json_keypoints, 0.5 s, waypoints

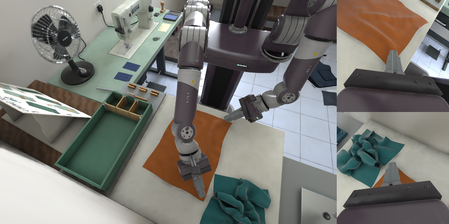R 710 62 46, 53 50 -68, 68 -73 0, 0. L 391 85 39, 32 -64 -70, -90 -45 0, 0. Base. Camera 814 15 657, -49 -25 -84, -39 92 -4
{"right": {"points": [646.2, 1.7, 127.8, 703.5, 69.2, 46.1, 717.1, 54.6, 46.0]}, "left": {"points": [353.0, 162.0, 123.2, 382.4, 80.6, 39.5, 400.3, 89.5, 39.5]}, "base": [0.0, 0.0, 0.000]}

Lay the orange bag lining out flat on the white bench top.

{"right": {"points": [592.0, -124.3, 171.7, 613.6, -43.9, 83.5, 644.7, -60.0, 83.3]}, "left": {"points": [432.7, 165.4, 147.9, 439.1, 77.3, 64.8, 472.8, 86.7, 64.8]}, "base": [-0.2, 0.0, 0.000]}
